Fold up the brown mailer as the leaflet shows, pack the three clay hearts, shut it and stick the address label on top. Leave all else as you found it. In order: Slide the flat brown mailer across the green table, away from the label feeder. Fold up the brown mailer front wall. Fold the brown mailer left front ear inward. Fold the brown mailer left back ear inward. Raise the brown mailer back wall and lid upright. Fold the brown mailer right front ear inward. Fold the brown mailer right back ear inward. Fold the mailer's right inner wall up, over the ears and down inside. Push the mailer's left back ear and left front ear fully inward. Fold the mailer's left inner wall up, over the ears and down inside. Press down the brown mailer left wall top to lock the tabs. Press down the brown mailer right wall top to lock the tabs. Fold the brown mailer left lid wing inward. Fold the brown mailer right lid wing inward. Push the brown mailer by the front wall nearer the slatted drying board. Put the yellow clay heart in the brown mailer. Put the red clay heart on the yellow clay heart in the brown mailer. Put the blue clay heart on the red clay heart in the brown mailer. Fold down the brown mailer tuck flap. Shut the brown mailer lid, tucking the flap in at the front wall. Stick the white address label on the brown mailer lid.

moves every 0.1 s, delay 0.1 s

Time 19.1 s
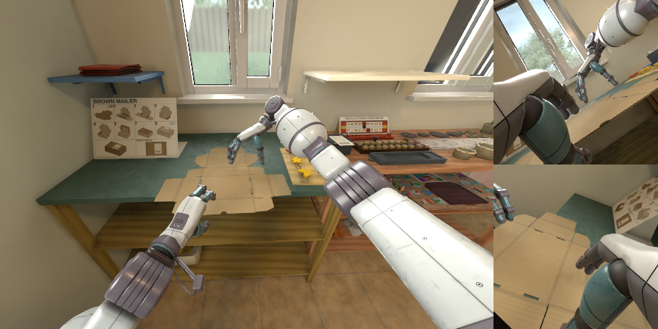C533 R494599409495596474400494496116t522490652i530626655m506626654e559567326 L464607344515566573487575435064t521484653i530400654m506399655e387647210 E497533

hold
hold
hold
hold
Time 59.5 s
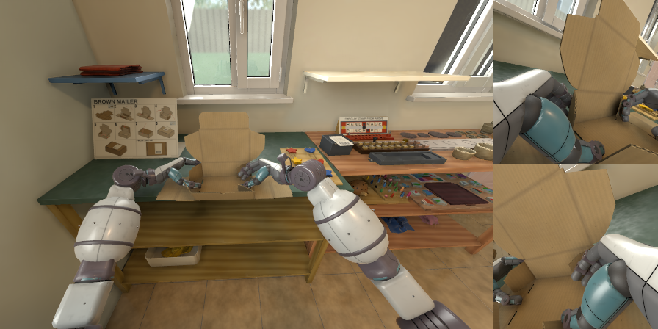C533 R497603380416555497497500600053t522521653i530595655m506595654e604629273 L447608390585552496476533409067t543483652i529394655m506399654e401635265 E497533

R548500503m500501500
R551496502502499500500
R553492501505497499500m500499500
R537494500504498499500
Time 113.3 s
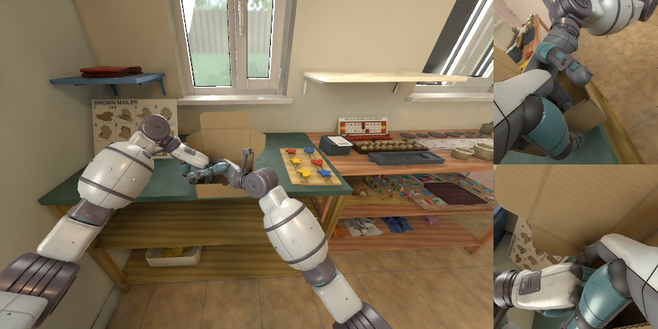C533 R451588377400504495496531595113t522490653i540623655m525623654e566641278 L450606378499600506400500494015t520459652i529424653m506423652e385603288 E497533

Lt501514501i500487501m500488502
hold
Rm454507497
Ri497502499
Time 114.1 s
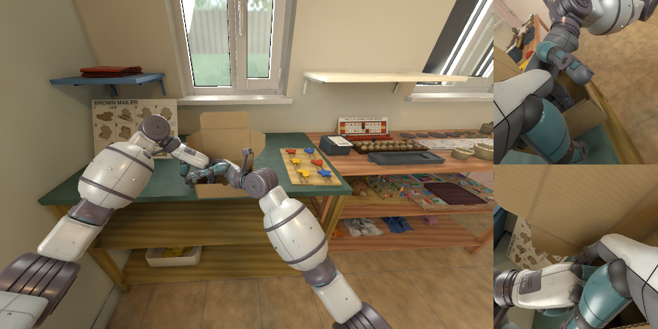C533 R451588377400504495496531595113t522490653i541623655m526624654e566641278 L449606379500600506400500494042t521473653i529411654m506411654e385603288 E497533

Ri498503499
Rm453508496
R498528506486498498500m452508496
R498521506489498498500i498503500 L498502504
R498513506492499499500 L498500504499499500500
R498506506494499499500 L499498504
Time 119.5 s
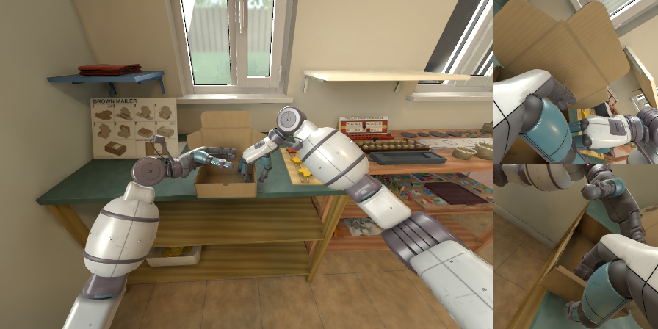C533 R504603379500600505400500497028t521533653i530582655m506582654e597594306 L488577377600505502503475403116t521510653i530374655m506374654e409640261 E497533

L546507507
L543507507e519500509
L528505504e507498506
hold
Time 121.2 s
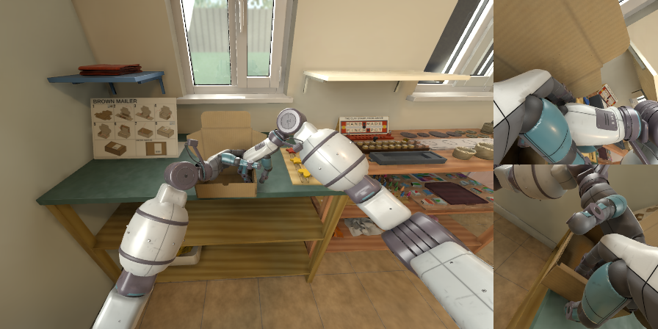C533 R504603379500600505400500496025t521535653i530580655m506581654e598594306 L502580379600505502503475403116t521510653i530374655m506374654e417641265 E497533

R499500499500501500500t500504500i500494500m500496500
R499500499t500504500i500494500m500496500
R499500499t500504500i500494500m500496500
R499500499t500504500i500494500m500496500
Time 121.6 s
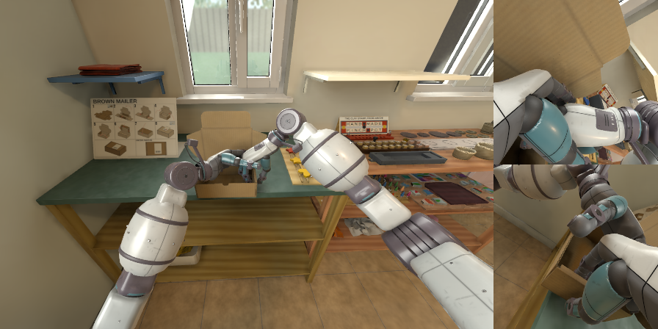C533 R503603379500600505400500497012t521541653i530572655m506575654e598594306 L502580379600505502503475403116t521510653i530374655m506374654e417641265 E497533

R499500499t500504500i500494499m500496500
R499500499t500499500i500499499m500495500
Rm500495500
Rm500495500
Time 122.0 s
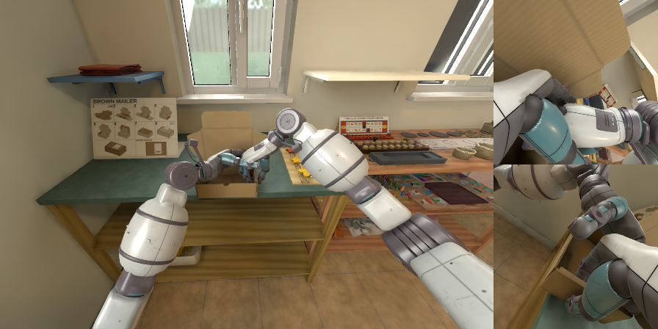C533 R503602378500600505400500497008t521541654i530570655m506570654e598594306 L502580379600505502503475403116t521510653i530374655m506374654e417641265 E497533

Rt500506499i500497500m500500499
Rt501515496i500492498m500499498
Rt502522493i500488495m500496497
Rt502521493i499486494m500493497
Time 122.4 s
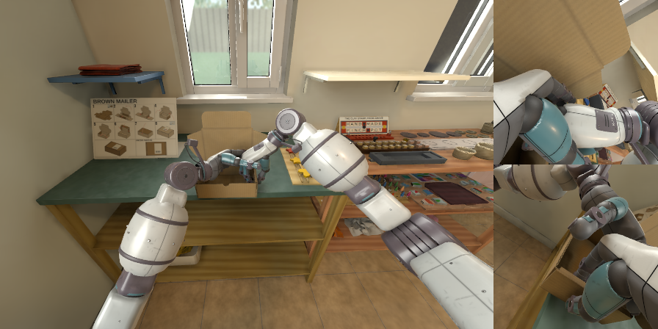C533 R503602378500600505400500497005t521544653i530569655m506570654e598594306 L502580379600505502503475403116t521510653i530374655m506374654e417641265 E497533

L501505499499500500500
L503512498498500500500
L504518498497501500500
R500502500 L502518499495501500500
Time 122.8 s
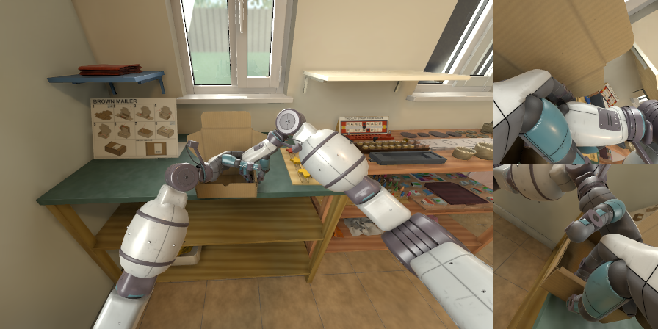C533 R503603378500600505400500497004t521544653i529568654m505569654e598594306 L503583378600505502503473404116t521510653i530374655m506374654e417642263 E497533

R500504500 L500519500493500500500
R500505500 L501522501491500500500m497499500
R500506501 L502527501489500500500
L502530501487501500500m490497500
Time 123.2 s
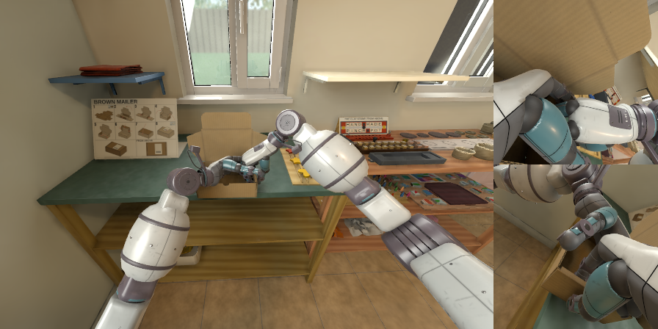C533 R503603379500600506400500497004t520545653i529569654m505569654e598595307 L503587379600505502503470405115t521510653i532375655m517376654e417643262 E497533

L502531502487501500500m486496500
Li497499499m482496500
L502528502487501501500i498498499m479495500
R500504504 L500503504499500500500t500499500i496498499m476496499
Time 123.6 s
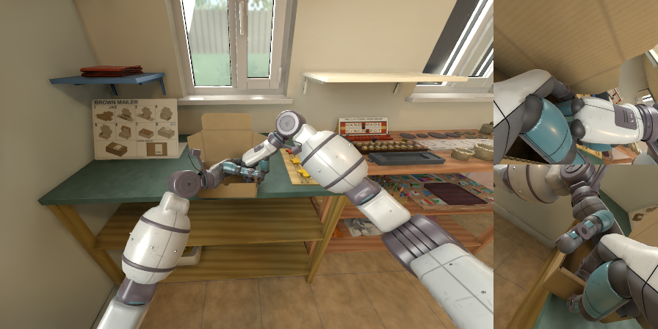C533 R503603379500600506400500498004t520545653i529569654m505569654e598595307 L503588379600504502503470405113t521510653i536377655m521377654e418644262 E497533

Lm473496499
Li496499500m477497499
Lm482496499
Lm482496499
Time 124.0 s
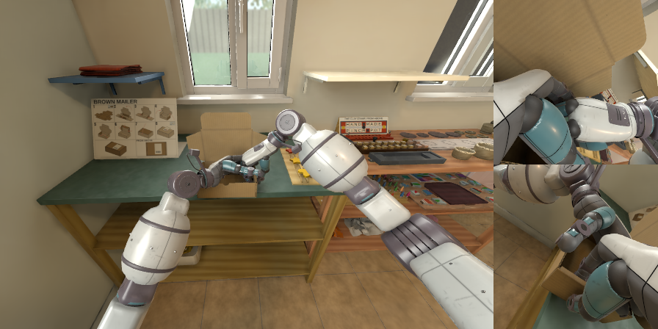C533 R503603379500600506400500497004t521545653i529569654m505569654e597595307 L503585379600504502503476403114t521509653i531374655m507376655e418644262 E497533

Rt502511497i500492497m501496498 L501516502489501500500
Rt500501500i500499500m500499500 L501522501486501500500
Rt500499500i500501500m500501500 L501527501483501501500i499500500
L502532500480501501500m483497498
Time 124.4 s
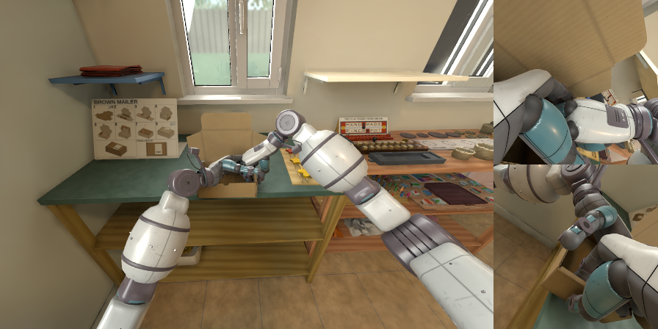C533 R503603379500600506400500497006t521544653i529570655m505570655e597595307 L503585379600503502503474404114t521509653i531374655m509375655e418643262 E497533

Rt500499500i500501500m500501500 L502533500480501501500m479496498
Ri500501500m500501500 Lm473496498
Rt500496500i500504500m500505500 Li498500500m467497498
Rt501491500i500509500m500509500 Li498500500m464498498
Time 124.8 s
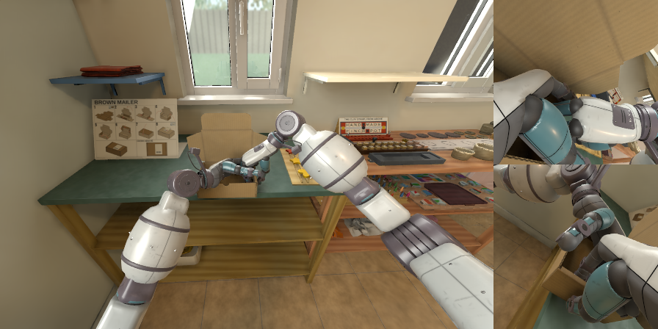C533 R503603379500600506400500497009t520542653i529572655m505572655e597595307 L503588379600504502503469405114t521509653i535374655m521375654e417643262 E497533

Rt501489500i500512500m500511500 L501526503484501501500i498500500
Rt501490500i501511500m500510500
Rt500495500 Li497500499m462498498
Li498500499
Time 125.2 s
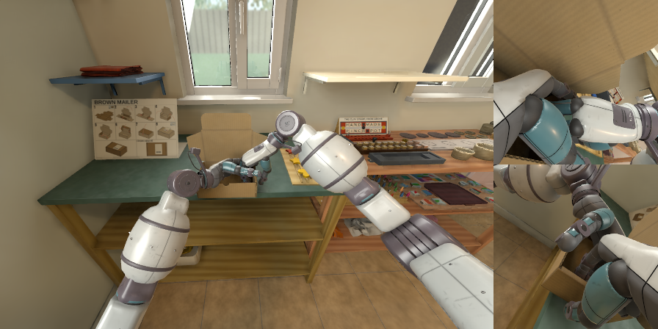C533 R503603379500600506400500497034t521530653i530584655m505584655e597595307 L503588379600504501503468405114t521509653i537375655m522375654e417643262 E497533

Rm501501500 Lm461497498
R500504505 Li498498500
R500505506 Lm460498499
R500505506
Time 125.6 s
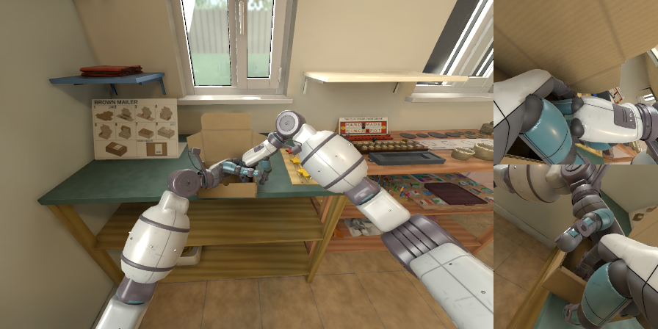C533 R503604380500600506400500497036t521529653i530586655m506586655e597595307 L503588379600504501503468405113t521509653i538376655m523375653e417643262 E497533

Lm459498499
hold
R500504503 Li498499499
hold
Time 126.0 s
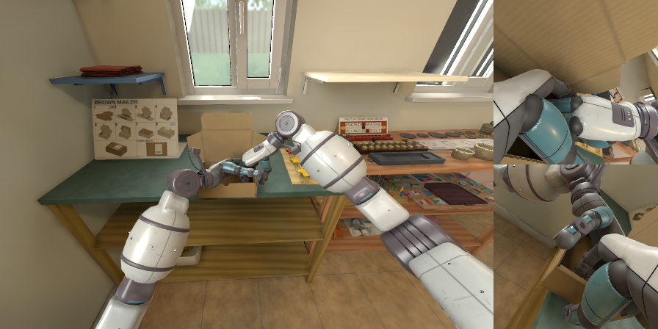C533 R503604380500600506400500497036t521529653i530586655m506586655e597595307 L503588379600504501503467406113t521509653i538376655m523375654e417643262 E497533

R500502504 L502520503488501500500i498498500m458499498
R500499504 L502513504491501500500
R500498503 L502506504494501500500
L501500504496501500500
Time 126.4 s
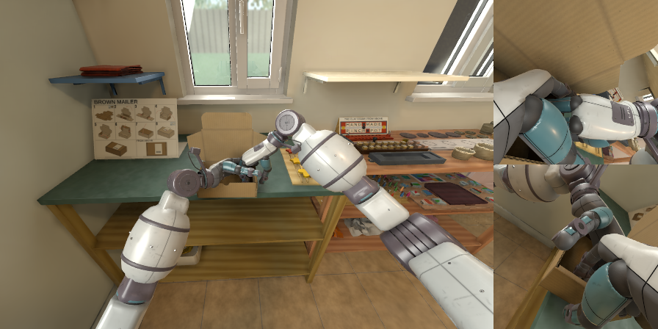C533 R503603380500600506400500497036t521529653i530586655m506586655e597594307 L503586379600504501503470405114t521509653i537374655m516375655e417643262 E497533

R500501502 L502495504i497500499m467499497
L502491504i496500500
L501495502492500500500m481501497
L500501501i498498499m490501498
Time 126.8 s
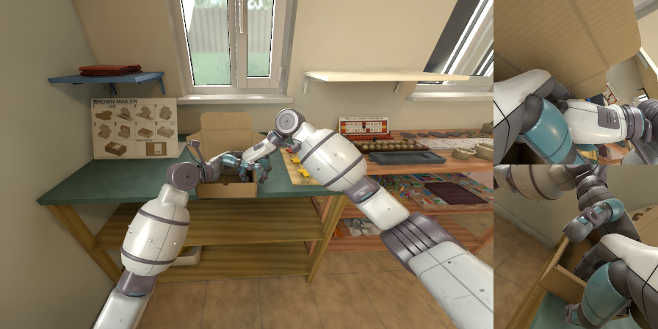C533 R503603380500600505400500497036t521529653i530586655m506586655e597594307 L503580379600505501502471404114t521509653i533376655m491374653e417640265 E497533

Lm496500499
Li499499499m499499499
Lm500498500
L500505500i499499500m501498500
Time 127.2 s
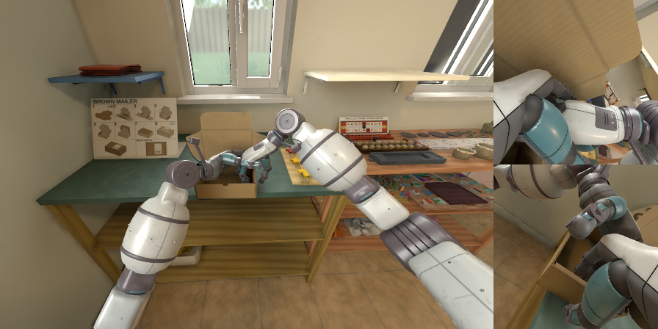C533 R503603380500600505400500497036t521529653i530586655m506586655e597594307 L503580379600504501502469405114t521509653i532375654m493376653e417640266 E497533

Li499500500m502498500
R500500499 Lm502498500
R500500498 Li499501500m503498501
Li499500500m503497501
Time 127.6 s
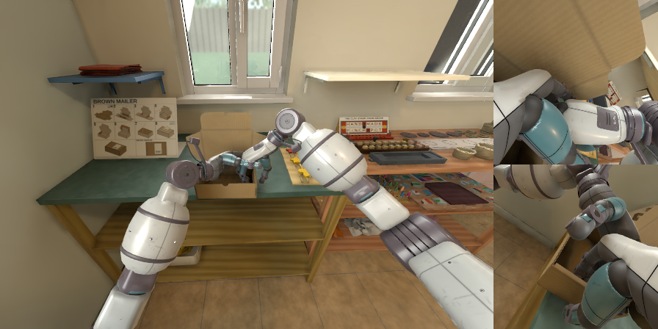C533 R503603379500600505400500497036t521529653i530586655m506586655e597594307 L503581379600505501503467405114t521509653i531375655m498375654e417640266 E497533

Lm503497501
Lm503498500
Lm503499500
R500500500
Rt500497500i500503500m500504500 L495495499501500500500t500495500i500504500m503503500
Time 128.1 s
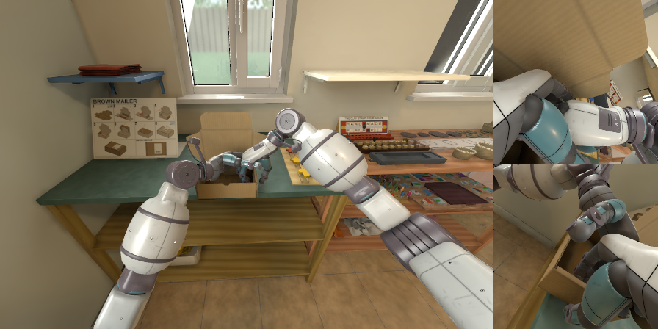C533 R503603379500600505400500497036t521529653i530586655m506586655e597594306 L503581379600505501502467406115t521509653i530375655m503373654e417640266 E497533

Rt500493500i500507500m500507500 L487485496505499501500t500492500i500507500m503507500
R499500500t500490500i500510500m500510500 L471483493506499501500t500489500i500509500m502510500
R497500500502501499500t500489500i500511500m500510500 L453489490505500500500t500490500i500510500m501510500
R496500500504501499500t500489500i500511500m500511500 L440497491504500503500t500489500i500510500m500510500
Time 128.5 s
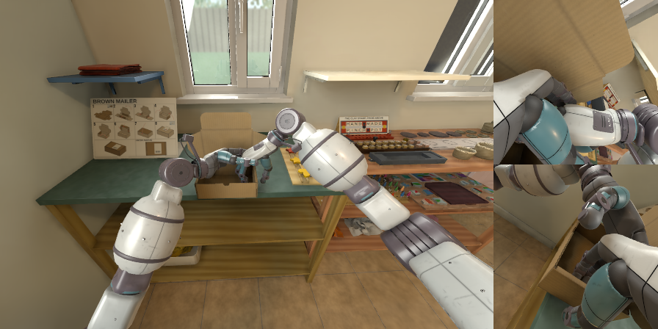C533 R503602379500600505400500497053t521522653i530595655m506595655e597594306 L495576377600506502504472404096t521499653i530384655m506381654e410639263 E497533

R496500500505500499500t500489500i500511500m500511500 L437501493505501508500t500489500i500510500m500511500
R497500500504500499500t500489500i500510500m500511500 L439503496507503515500t500489500i500510500m500511500
R497500500504501499500t500489500i500510500m500511500 L442505499509504521500t500489500i500511500m500511500
R496500500504501499500t500489500i500510500m500510500 L442506501511504525500t500490500i500511500m500511500
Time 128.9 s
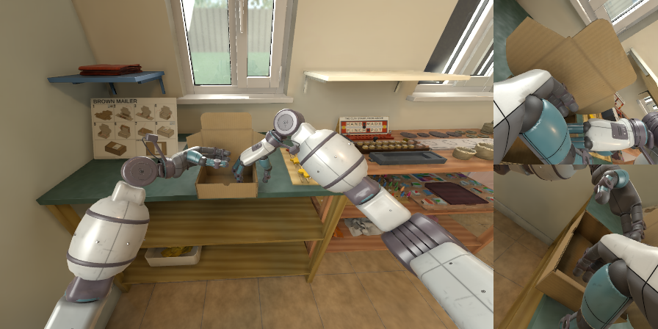C533 R501602379501599512400502498081t521508653i530608655m506609655e598594306 L470577374598520501505481402069t521486653i530397655m506395654e390632259 E497533

R496500501504500499500t500489500i500511500m500510500 L443507501512504526500t500491500i500511500m500511500
R496500501504500500500t500489500i500511500m500511500 L441506501510504522500t500492500i500505500m500510500
R496500500504500500500t500491500i500509500m500509500 L440506502506504515500t500498500i500505500m500505500
R497500500504500499500 L439505505503505507500t500498500m500503500
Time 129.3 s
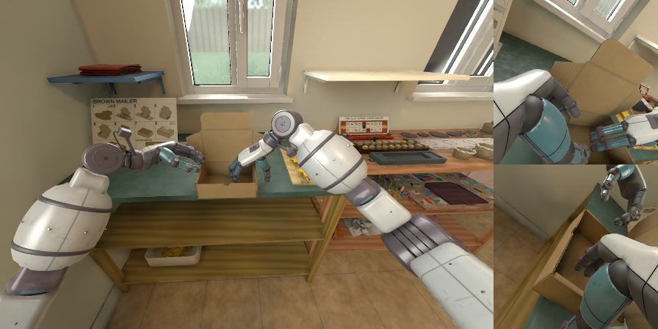C533 R500602380502598518400502499110t521493653i530624655m506623655e598595306 L445581374586551502503497400046t521475653i530408655m506409655e372621256 E497533

R496500500504500499500 L440504510501505502500i500503500
R496500501504501499500 L451503524501506500500t501492499i500506499m500504499
R496500501504501499500 L471502544500507500500t500499500i500499500m500501500
R497500501504500499500 L493502558500508500500i500498500
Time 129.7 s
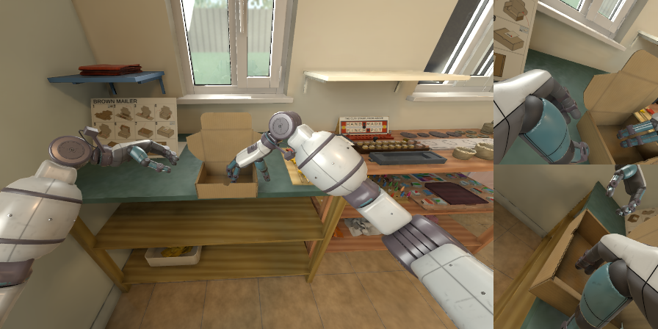C533 R498602380504597523400504500115t521490653i530624655m506626655e598595306 L422583381584554496495500400038t522471653i530414654m506412654e370613262 E497533

R498501501504500500500 L508502564500507500500
R497500500504501500500 L518503562500505500500
R496499500504501500500 L525502560500504500500
R496499500504500499500 L523502546500503501500
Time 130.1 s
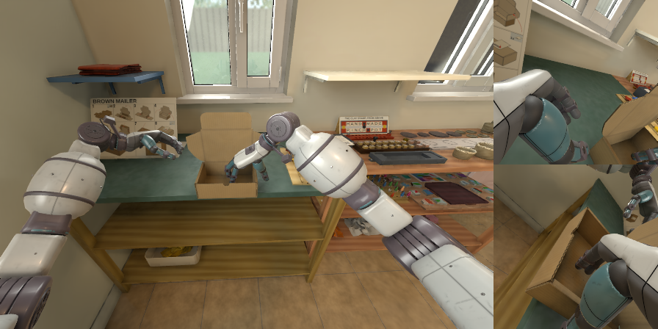C533 R497602380505596529400505501115t521490653i530624655m506626655e598595305 L425583405584552486484499401042t521473653i530411655m506411654e383601286 E497533

R497500500504500499500 L514501523
R498503500503501499500 L505501506
R500509499502501497500
R502515500501501496500
